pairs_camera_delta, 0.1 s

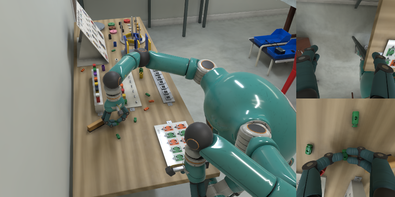R -143 112 1200, 0 79 61, -88 30 -38, 6, tips 0 -14 130, 12 10 131, -12 10 131. L 131 281 819, 1 79 61, -20 -60 78, 126, tips 0 75 145, 12 -74 147, -12 -74 147. Base. Camera 1640, 0 -79 -61

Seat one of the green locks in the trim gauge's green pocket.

R: position x=+24 y=+2 z=-21 rotation rx=+0.0 ry=+7.5 rz=+5.8 grip=-6 thumb thumb_x=+0 thumb_y=+9 thumb_z=-5 index index_x=+0 index_y=-7 index_z=-4 middle middle_x=+0 middle_y=-6 middle_z=-3 | L: position x=+0 y=+0 z=+0
